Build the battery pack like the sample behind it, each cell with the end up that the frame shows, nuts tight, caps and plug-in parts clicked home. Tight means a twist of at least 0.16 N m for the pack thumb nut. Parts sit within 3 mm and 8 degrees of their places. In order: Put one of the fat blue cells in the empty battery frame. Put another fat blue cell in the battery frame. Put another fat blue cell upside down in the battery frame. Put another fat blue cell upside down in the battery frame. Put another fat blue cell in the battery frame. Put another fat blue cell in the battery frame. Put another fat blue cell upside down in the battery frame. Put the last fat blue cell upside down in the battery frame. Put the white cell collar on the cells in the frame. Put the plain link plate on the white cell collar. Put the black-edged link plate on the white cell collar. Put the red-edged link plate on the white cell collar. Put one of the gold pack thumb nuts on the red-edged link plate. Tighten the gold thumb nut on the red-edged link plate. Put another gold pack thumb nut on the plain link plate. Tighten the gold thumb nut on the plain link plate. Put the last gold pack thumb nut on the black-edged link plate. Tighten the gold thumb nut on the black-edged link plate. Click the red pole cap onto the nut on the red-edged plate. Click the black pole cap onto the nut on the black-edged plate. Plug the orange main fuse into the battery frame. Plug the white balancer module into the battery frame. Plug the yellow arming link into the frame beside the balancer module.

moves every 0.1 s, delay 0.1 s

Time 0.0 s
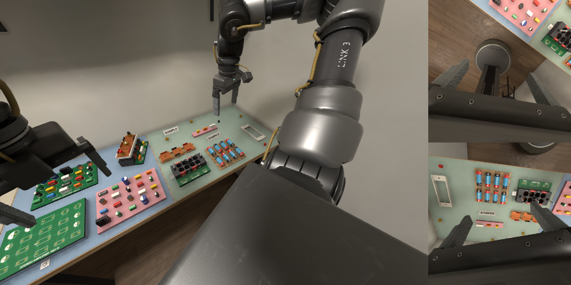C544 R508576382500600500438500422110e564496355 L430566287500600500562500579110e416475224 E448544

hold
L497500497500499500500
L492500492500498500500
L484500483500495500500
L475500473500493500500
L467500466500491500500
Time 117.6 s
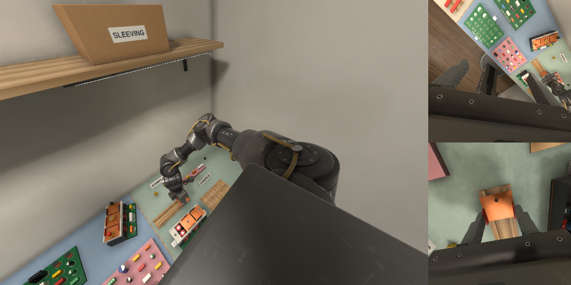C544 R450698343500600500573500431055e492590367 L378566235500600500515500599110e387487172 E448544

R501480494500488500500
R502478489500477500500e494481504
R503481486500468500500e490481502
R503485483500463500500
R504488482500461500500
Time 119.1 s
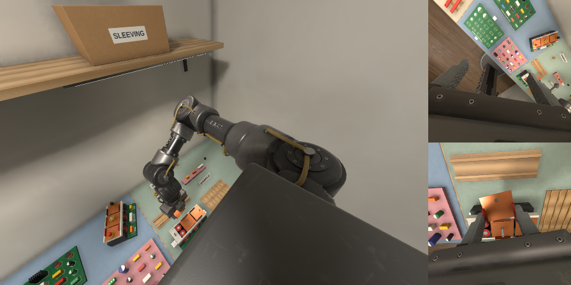C544 R454676319500600500549499587055e477571364 L378566235500600500515500599110e386487172 E448544

R504492482499461500500
R503493483500461500500
R504494482500460500500e491504491
R504496482500461500500e493508492
R503498482500461500500
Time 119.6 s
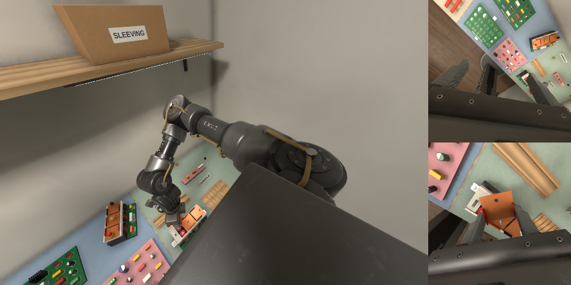C544 R456672310500600500479500598055e470568359 L378566235500600500514500599110e387487172 E448544

R503501483500464500500
R503503486500468500500
R502503489499476500500
R501502493499485500500
R501501497500493500500
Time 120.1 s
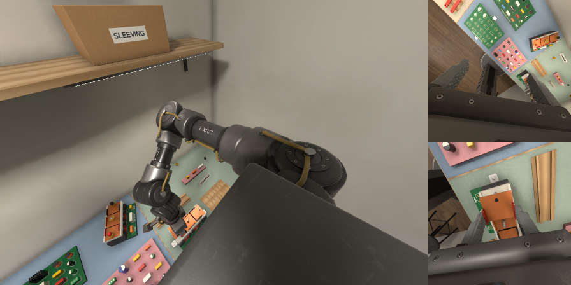C544 R457673303500600500430500571055e465570354 L378566235500600500515500599110e387487172 E448544

hold
R501500500
hold
hold
R500502500
R500504501
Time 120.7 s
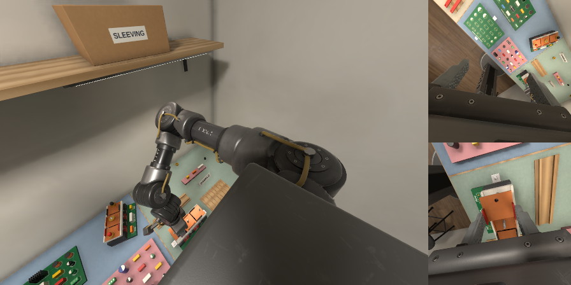C544 R458673302500600500427500569055e464571353 L378566235500600500514500599110e387487172 E448544

R501506501
R501506500
R500508500
R500511500
R500513500
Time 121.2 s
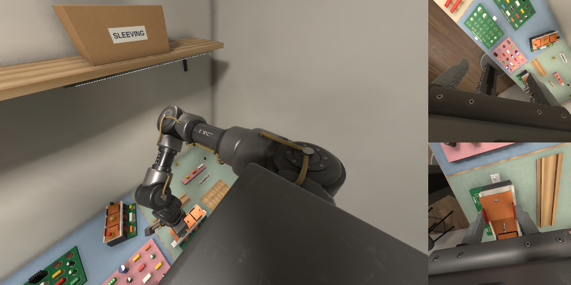C544 R458677302500600500427500569055e465574353 L378566235500600500514500599110e387487172 E448544

R500512500e505514500
R500509500e507514502
R501507500e507513502
hold
R500501500
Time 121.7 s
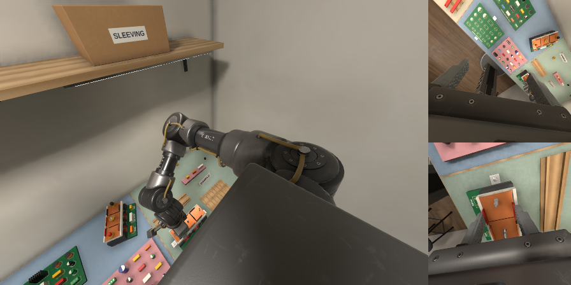C544 R458683302500600500427500569055e468580353 L378566235500600500515500599110e386487172 E448544

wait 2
E502501
E519505
E549512
E581520
E602526
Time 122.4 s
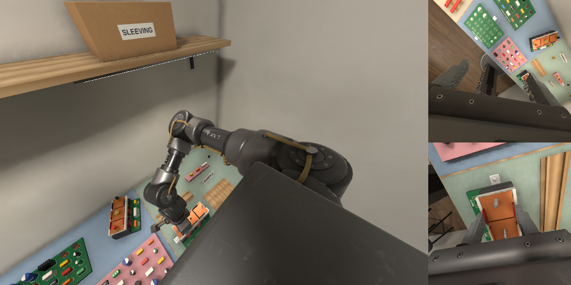C545 R462682305500600500432500574055e476581355 L378566243500600500521500598110e382486180 E452545

E603526
E581521
hold
hold
hold
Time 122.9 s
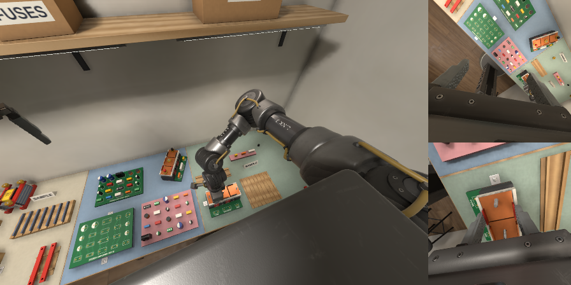C551 R498681313500600500473500596055e532579352 L394564296500600500563500578110e370485237 E478552

hold
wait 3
R500500500500500500510
R500500500500500500509
hold
hold
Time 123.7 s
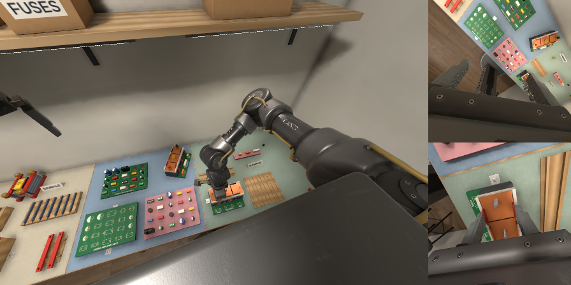C552 R500681313500600500475500597059e535579351 L396564299500600500565500576110e370485241 E480552

R500497500
R500491500
R499485506
R496482521
R494486536500500500472
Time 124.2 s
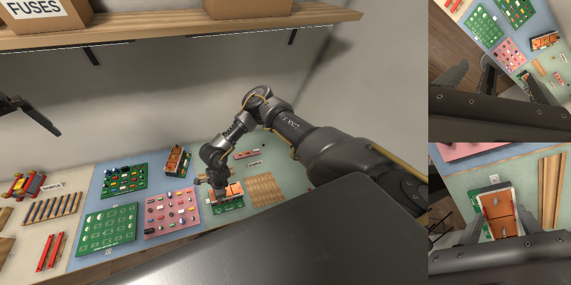C552 R499677314500600500475500597064e535576352 L396564299500600500565500576110e370485241 E480552

R492497548
R491508554
R491514555
R490515554
R490515554
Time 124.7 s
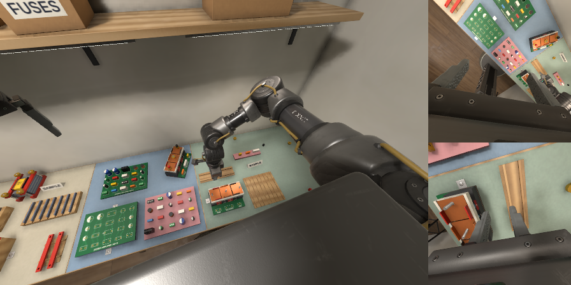C552 R495677339500600500475500597036e541571354 L396564298500600500565500576110e370485241 E480552

R490516555
R490516554
R490515553
R491514551
R492512543
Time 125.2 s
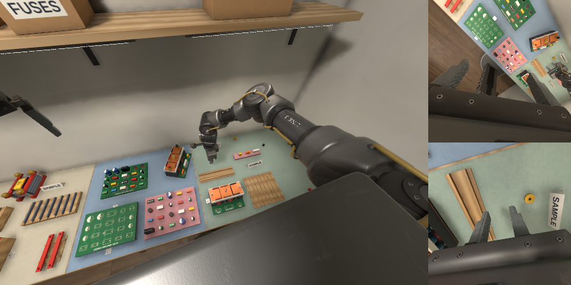C552 R490685367500600499475501597036e534576352 L396564299500600500565500576110e370485241 E480552

R494509530
R496505518
hold
hold
hold
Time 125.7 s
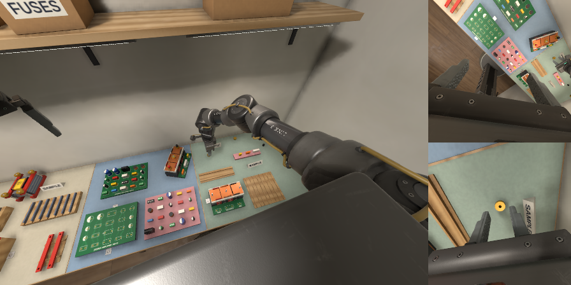C552 R488689382500600500475501597036e524582347 L396564299500600500565500576110e370485241 E480552

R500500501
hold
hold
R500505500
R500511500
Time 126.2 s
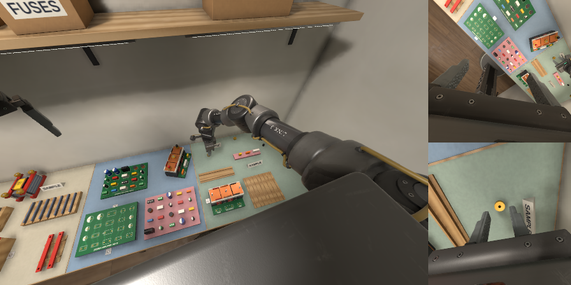C552 R488689382500600500475500597036e523582347 L396564298500600500565500576110e370485241 E480552

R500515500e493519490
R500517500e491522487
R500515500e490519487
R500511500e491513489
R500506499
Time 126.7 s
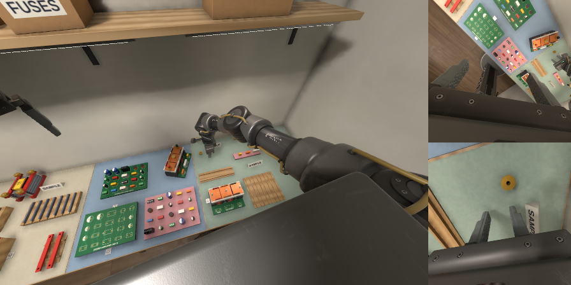C552 R488696382500600500475500597036e519590342 L396564298500600500565500576110e370484240 E480552

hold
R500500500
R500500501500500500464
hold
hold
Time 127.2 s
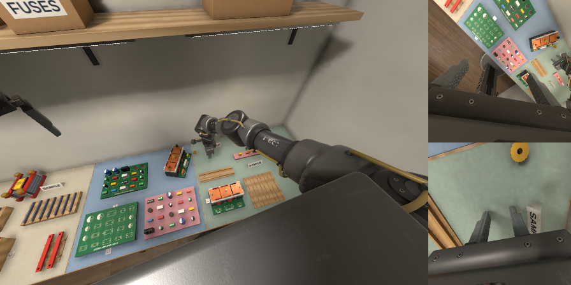C552 R487698382500600500475500597036e517592340 L396564299500600500565500576110e370484241 E480552

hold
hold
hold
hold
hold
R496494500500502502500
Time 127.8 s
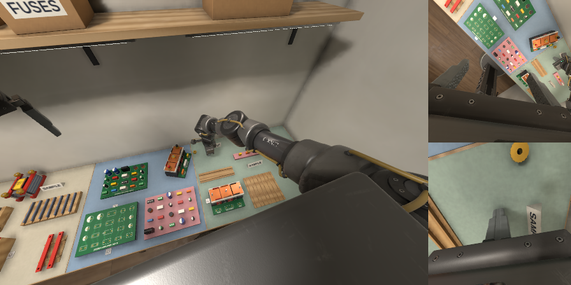C552 R487698382500600500475500597000e517592340 L396564299500600500565500576110e370484241 E480552

R491487501499506504536
R479479504499515509500
R467477507498523515500
R459483510499527519500
R458494510501528519500
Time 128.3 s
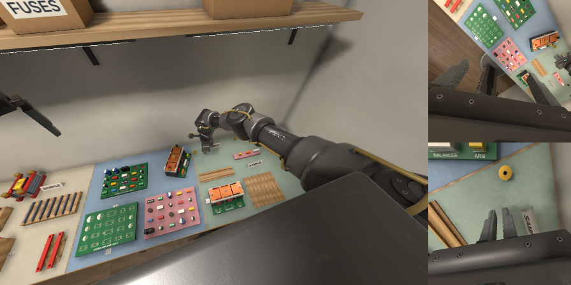C552 R479690384487599500495499600019e523587345 L396564299500600500565500576110e370484241 E480552

R468500508502522514500
R479501506502515509500
R490501503501507505500
hold
hold
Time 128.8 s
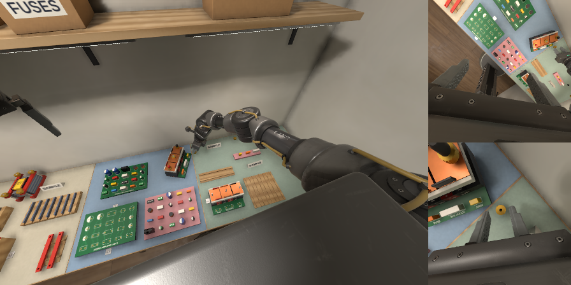C552 R465689387468594510528500596036e526591344 L396564299500600500565500576110e370484241 E480552

hold
hold
R500505500
R500511500
R500516499
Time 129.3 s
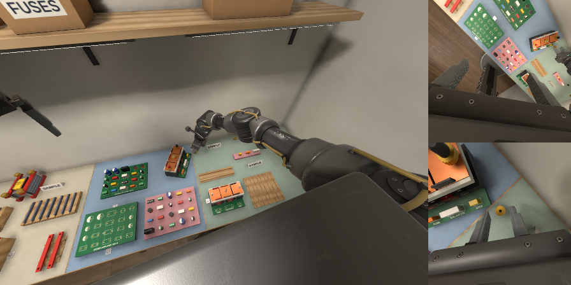C552 R465690388467594510528500596036e526592344 L396564299500600500565500576110e370484241 E480552

R500517500
R500515500
R500511500
R500505500
R500502500
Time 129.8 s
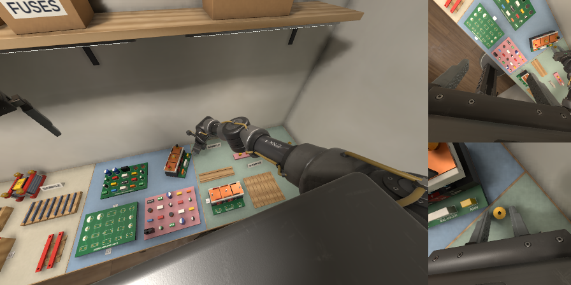C552 R465697387467594509528500596036e518598337 L396564299500600500565500576110e370484241 E480552

hold
R500500500500500500464
hold
hold
hold
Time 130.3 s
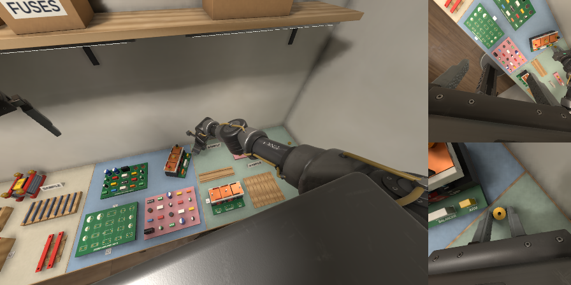C552 R465698387467594510528500596022e516598336 L396564299500600500565500576110e370484241 E480552

hold
hold
R500494499
R501487497500499500500
R505479489500493500500
R509474479500486500500e547484525
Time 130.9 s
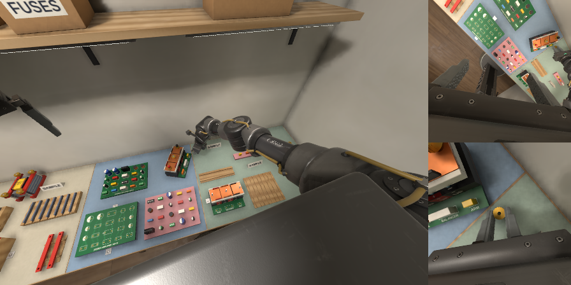C552 R465696387467594510528500596020e521596340 L396564299500600500565500576110e370484241 E480552

R514473467499479500500e550485520
R518476456499472500500e546487516
R520480449499469500500e540486512
R520483447499468500500
R521485448499467500500
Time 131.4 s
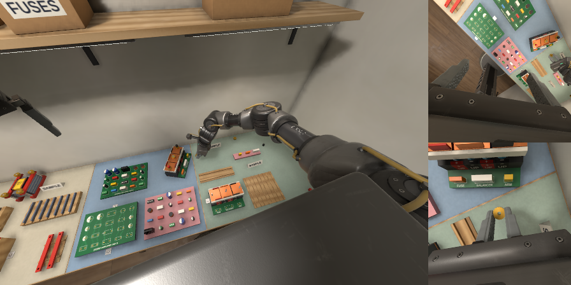C552 R472683369466594497489499599020e545588350 L396564298500600500565500576110e370484241 E480552

R522486448499467500500
R522485448499467500500
R523485447499467499500
R523485448499467499500e502481506
R523485449499467499500e498482505
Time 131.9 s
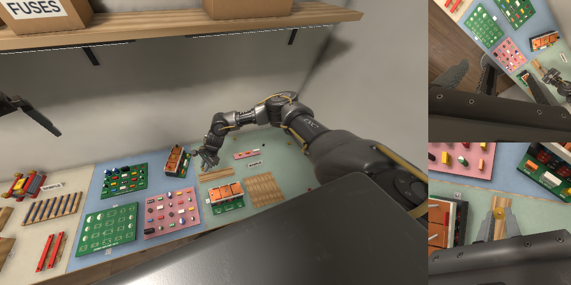C552 R483675342474594479435499576020e556581353 L396564298500600500565500576110e370485241 E480552

R522485451499469499500e496485504
R520487456499472499500e494488503
R516490466499478500500
R511494477499485500500
R506497488499492499500
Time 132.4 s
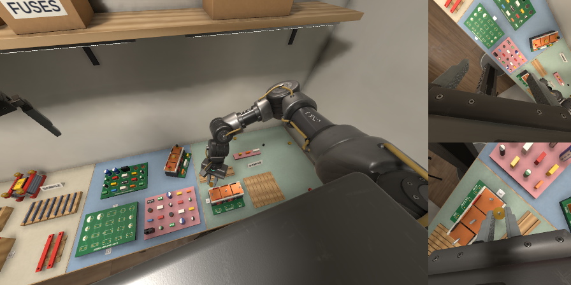C552 R493668319488594469406499535020e554573355 L396564299500600500565500576110e370484241 E480552

hold
hold
hold
R499502498
R499505495
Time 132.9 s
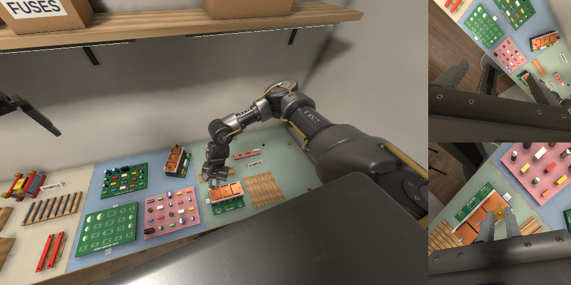C552 R495667316491594467404500528020e553573355 L396564298500600500565500576110e370484241 E480552

R498508493
R497509492
R497509493
R498508495
R500507498
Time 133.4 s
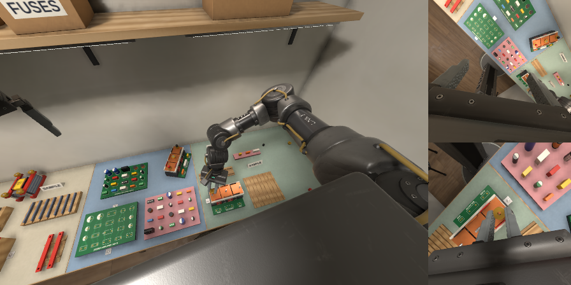C552 R494671313491594467404500528020e551577354 L396564299500600500565500576110e370484241 E480552

R500507499
R500509499
R501511500
R501511500
R500509500
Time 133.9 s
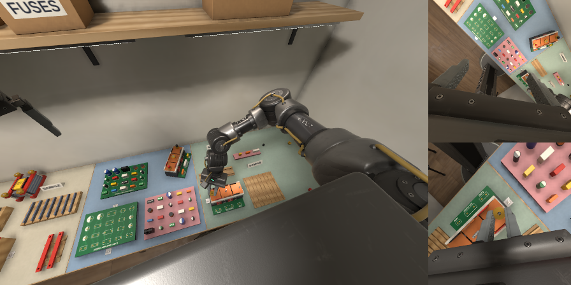C552 R493676312491594467404500528020e550580353 L396564299500600500565500576110e370484241 E480552

R500506500
R500502500
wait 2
R500498500500500500510
R500497500500500500508
hold
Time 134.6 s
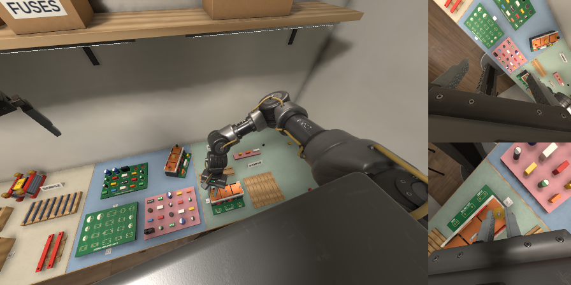C552 R493678312491594467404500528020e550582352 L396564298500600500565500576110e370484241 E480552

R500497500502498500500
R501500499510489499500
R501501499518478499500
R499501499523473498500
R498501500523474498472
